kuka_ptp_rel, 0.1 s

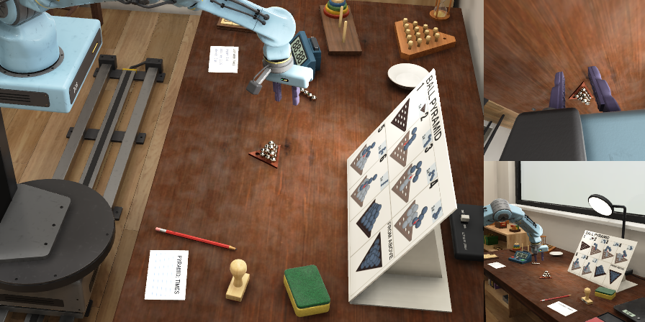R joints 31 63 47 82 -66 59 -59, 682 -51 80, 11 6 -99, 94 -33 8, 33. Torso joints 502. Base. Camera 756 -1599 1179, -8 76 -64, 99 12 2

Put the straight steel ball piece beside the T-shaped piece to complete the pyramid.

PTP_REL {A1 -1.69, A2 1.52, A3 0.56, A4 -3.18, A5 0.06, A6 3.87, A7 -10.04}
